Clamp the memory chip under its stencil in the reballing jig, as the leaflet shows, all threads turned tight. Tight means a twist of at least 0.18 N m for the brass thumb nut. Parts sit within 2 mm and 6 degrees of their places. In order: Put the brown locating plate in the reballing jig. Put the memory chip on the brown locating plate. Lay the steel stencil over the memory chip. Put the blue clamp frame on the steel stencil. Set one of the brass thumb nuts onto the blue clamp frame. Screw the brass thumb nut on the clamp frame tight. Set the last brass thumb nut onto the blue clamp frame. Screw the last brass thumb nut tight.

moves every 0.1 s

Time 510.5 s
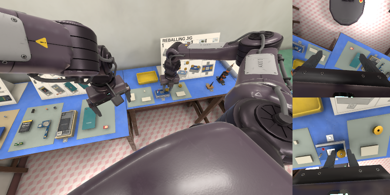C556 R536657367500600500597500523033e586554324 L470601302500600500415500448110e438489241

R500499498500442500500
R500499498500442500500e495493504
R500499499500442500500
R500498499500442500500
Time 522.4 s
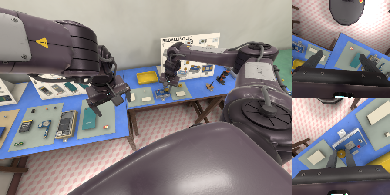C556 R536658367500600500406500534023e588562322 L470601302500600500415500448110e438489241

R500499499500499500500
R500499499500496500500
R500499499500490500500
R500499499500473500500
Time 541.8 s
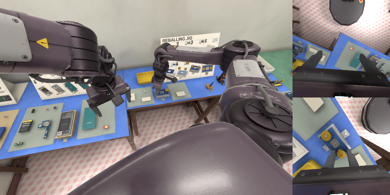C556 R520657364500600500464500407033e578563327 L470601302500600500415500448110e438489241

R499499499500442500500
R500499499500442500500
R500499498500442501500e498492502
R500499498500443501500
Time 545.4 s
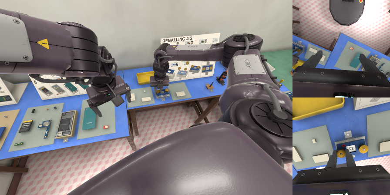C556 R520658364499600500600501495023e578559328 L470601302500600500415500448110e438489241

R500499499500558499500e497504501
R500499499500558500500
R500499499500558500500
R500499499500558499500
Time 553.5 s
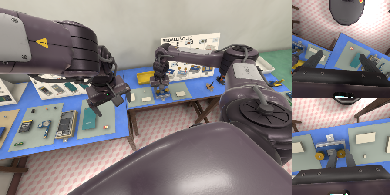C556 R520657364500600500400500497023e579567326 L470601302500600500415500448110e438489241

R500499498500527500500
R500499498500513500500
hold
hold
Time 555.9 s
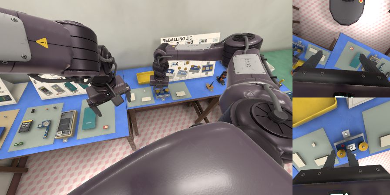C556 R520657365500600500600500503033e577558329 L470601302500600500415500448110e438489241

R500499498500442500500
R500499498500442501500e497494502
R500499499500442500500
R500499499500443500500
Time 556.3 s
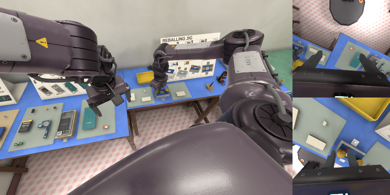C556 R520657364500600500569500572033e576555329 L470601302500600500415500448110e438489241

R500499499500443500500
R500499499500442500500e494491503
R500499499500442500500
R500499499500445500500
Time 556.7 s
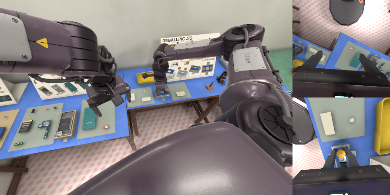C556 R520658365500600500489500599033e575552330 L470601302500600500415500448110e438489241

R500499498500458500500
R500498498500473500500
R500499498500487500500
hold
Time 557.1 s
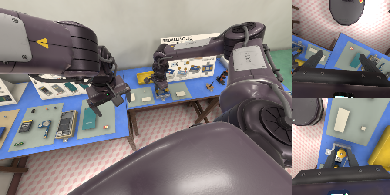C556 R520658364500600500446500584033e575551330 L470601302500600500415500448110e438489241

hold
hold
R500499499500501500481
hold
R499499499500504500500
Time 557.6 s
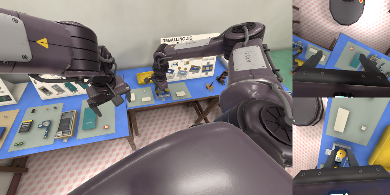C556 R520658365500600500448500585033e575551330 L470601302500600500415500448110e438489241

R499499499500510500500
R500499498500529500500
R500499499501548500500
R500499499501556500500e500506501
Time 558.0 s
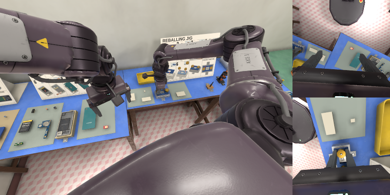C556 R520658364500600500497500600023e575553329 L470601302500600500415500448110e438489241

R500499499500558500500
R500499499500558500500
R500499499501558500500
R500499499501558500500
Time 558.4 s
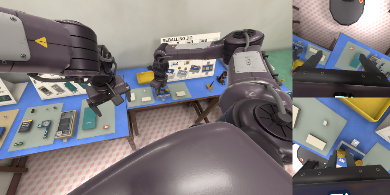C556 R520657364500600500575500566023e577555329 L470600302500600500415500448110e438489241

R500499499500558500500e499505500
R500499498500558500500
R500499498500557500500
R500499498500558499500
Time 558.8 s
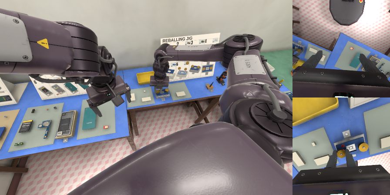C556 R520658364500600500599500484023e578558328 L470601302500600500415500448110e438489241

R500499498500558499500
R500499498500558500500e498503501
R500499498500558500500
R500499498500558499500
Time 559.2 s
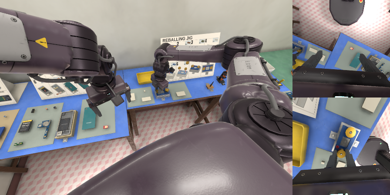C556 R520657364500600500551500414023e578560328 L470601302500600500415500448110e438489241

R500499498500558499500
R500499498500558500500
R500499499500558500500
R500499499500557500500
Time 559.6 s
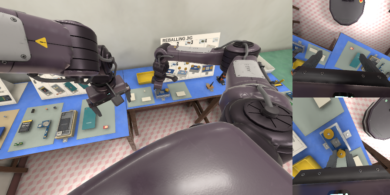C556 R520657364500600500466500406023e579563327 L470601302500600500415500448110e438489241

R500499499500558500500e498504500
R500499499500558500500
R500499498500558500500
R500499498500558500500
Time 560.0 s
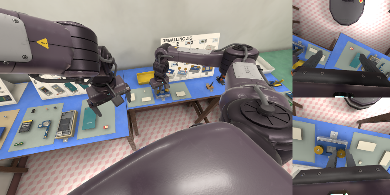C556 R520658364500600500406500466023e579566326 L470601302500600500415500448110e438489241

R500499498500555500500
R500499498500543500500e497503501
R500499498500527500500
R500499498500513499500
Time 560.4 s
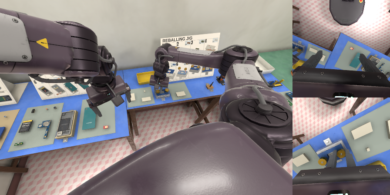C556 R520658364500600500402500521023e579567326 L470601302500600500415500448110e438489241

hold
hold
R500499498500499500510
R500499498500498500500
R500499498500496500500
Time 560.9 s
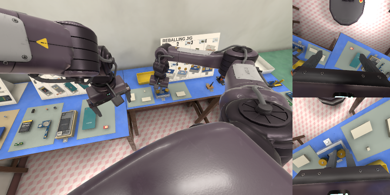C556 R520658364500600500402500521023e579567326 L470601302500600500415500448110e438489241

R500499498500490500500
R499498499500473500500
R499498500500456500500
R500499500500448500500e495494504
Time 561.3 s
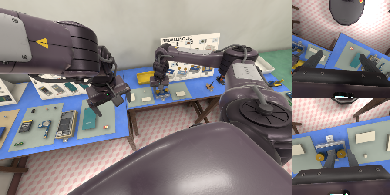C556 R520658365500600500402500482033e579566326 L470601302500600500415500448110e438489241

R500499499500446500500
R499498498500446500500
R500499498500446500500
R500499499500446500500
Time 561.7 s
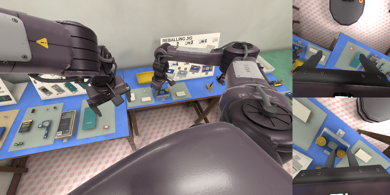C556 R520658364500600500446500416033e579564327 L470601302500600500415500448110e438489241

R500499499500447500500
R499499499500447500500e496492503
R499499498500446500500
R500498499501446500500
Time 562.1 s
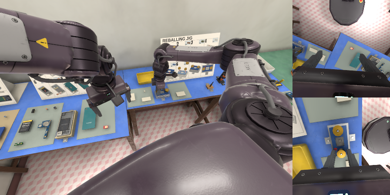C556 R520658365500600500524500403033e578561328 L470601302500600500415500448110e438489241

R500499498500447500500
R500499499500447500500
R499499499500446501500
R500499498500446500500
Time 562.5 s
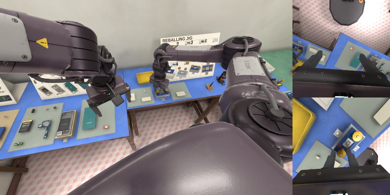C556 R520658364500600500587500451033e578560328 L470601302500600500415500448110e438489241

R500499499500446500500e495494503
R500499499500447500500
R500498499500447500500
R500499498500446500500
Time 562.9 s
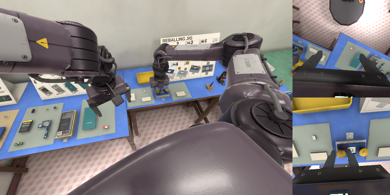C556 R520658364500600500596500530033e577557329 L470601302500600500415500448110e438489241

R499499499500446501500e495492503
R500499498500447500500
R500498499500449500500
R500499499500460500500
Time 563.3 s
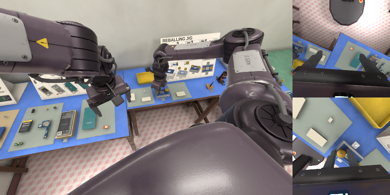C556 R520658364500600500545500589033e576554329 L470601302500600500415500448110e438489241

R500499499500474500500
R500499498500487500500
hold
hold
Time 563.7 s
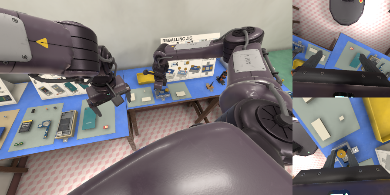C556 R520658364500600500522500598033e576554329 L470601302500600500415500448110e438489241

R500499499500501500479
R500499499500502500500
R500499499500504500500
R500499499500510500500
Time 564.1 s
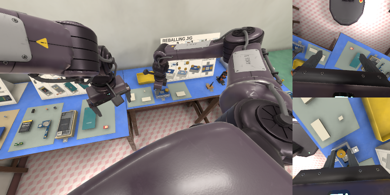C556 R520658365500600500525500597027e576554329 L470601302500600500415500448110e438489241

R500499498501528500500
R500499499501547500500
R500499499500555500500
R500499499500556500500e499504500
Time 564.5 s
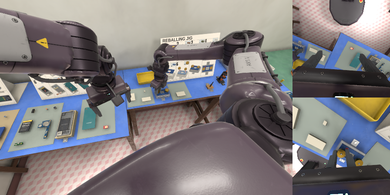C556 R520658364500600500575500566023e577556329 L470601302500600500415500448110e438489241

R500499499500556500500
R500499499500557500500
R500499499500557500500
R500499499500556500500
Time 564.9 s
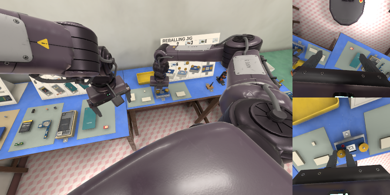C556 R520658365500600500599500486023e578559328 L470601302500600500415500448110e438489241

R500499499500556500500
R500499499500556499500e497503501
R500499499500556499500
R500499499500557500500
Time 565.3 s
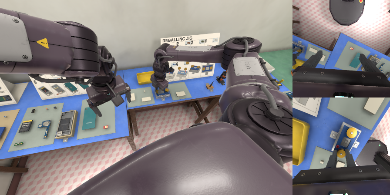C556 R520658365500600500555500416023e578561328 L470601302500600500415500448110e438489241

R500499499500557500500
R500499498500554500500
R500499498500541500500
R500499498500527500500
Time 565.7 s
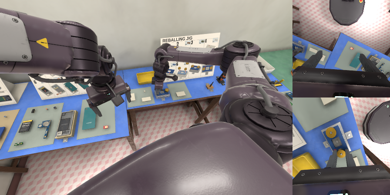C556 R520658364500600500482500402023e579563327 L470601302500600500415500448110e438489241

R500499498500514500500
hold
hold
R500499498500513500500e495499503
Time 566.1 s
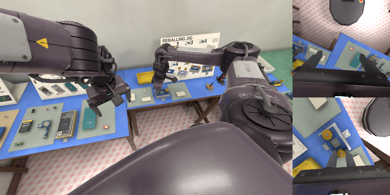C556 R520658364499600500470500405023e579564327 L470601302500600500415500448110e438489241

R500499498500526500500
R500499498500531500500
R500499498500531499500
R500499499500527500500
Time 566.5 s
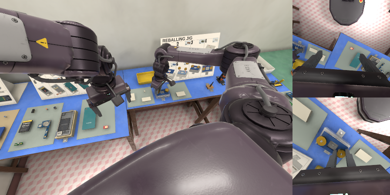C556 R520658364500600500434500425024e579564327 L470601302500600500415500448110e438489241

R499499499500522500500
R500499499500513500500
R500499499500505500500
hold
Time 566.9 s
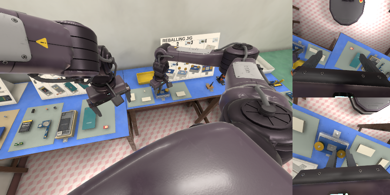C556 R520658365500600500420500440025e579565327 L470601302500600500415500448110e438489241

hold
R499499499500500500510
hold
hold
hold
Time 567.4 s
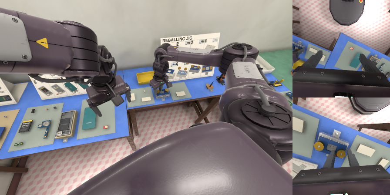C556 R520658365500600500420500440035e579565327 L470601302500600500415500448110e438489241

hold
hold
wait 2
R502485498
R504470496e507485499
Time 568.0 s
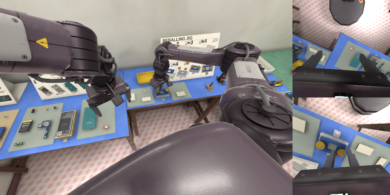C556 R521654364500600500420500440035e579564326 L470601302500600500415500448110e438489241

R512460491e516474495
R520458485e523472490
R521466485e521478489
R516477488e514487492
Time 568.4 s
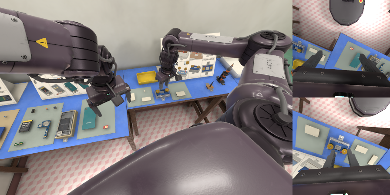C556 R528638360500600500420500440035e588553323 L470601302500600500415500448110e438489241

R508489494e506493497
hold
R499499499
hold
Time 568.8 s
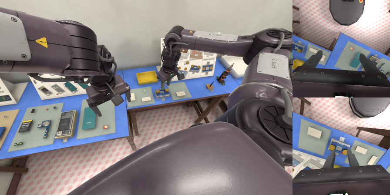C556 R529636359500600500420500440035e590551321 L470601302500600500415500448110e438489241

hold
hold
hold
R500499498
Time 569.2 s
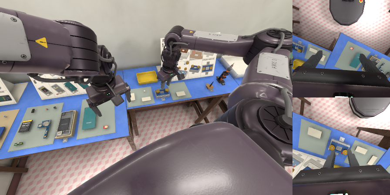C556 R529636359500600500420500440035e590551321 L470601302500600500415500448110e438489241

hold
hold
hold
hold
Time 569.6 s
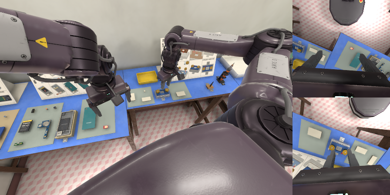C556 R529636358500600500420500440035e590551321 L470601302500600500415500448110e438489241

hold
hold
hold
hold
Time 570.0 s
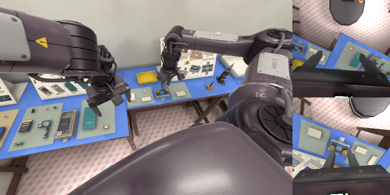C556 R529636358500600500420500440035e590551321 L470601302500600500415500448110e438489241

done
